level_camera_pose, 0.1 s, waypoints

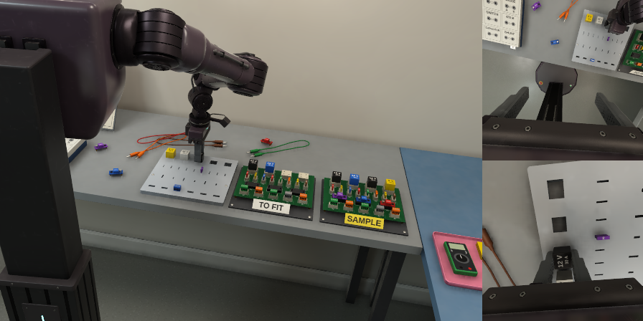R -94 804 1328, 0 100 0, -18 0 -98, 27. L -309 410 1141, 0 100 0, 100 0 -5, 110. Base. Camera 824, 3 52 85, 100 -6 0
R477701582500600500482500402027 L423602535500600500600500495110 B500500500

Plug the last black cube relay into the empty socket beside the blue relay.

R477696582500600500482500402000 B500501500
